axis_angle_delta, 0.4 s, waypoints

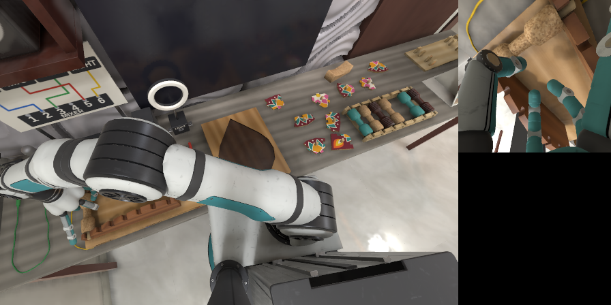R 222 639 132, -1 0 -100, 20 -98 -1, 39, tips 0 -30 147, 112 -37 130, 15 21 147, -16 21 147, -113 -37 129. Base. Camera 1 182 843, 43 -7 -90, -16 -99 0

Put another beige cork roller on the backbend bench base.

position: 4.2 -14.1 1.7; rotation: -0.91 -0.14 0.39 0.7; gripper: 3.6; thumb: 0.0 0.4 0.0; index: 0.1 0.0 0.0; middle: 0.0 0.0 0.0; ring: 0.0 0.0 0.0; little: 0.0 0.0 -0.1
base: 0.0 0.0 0.0
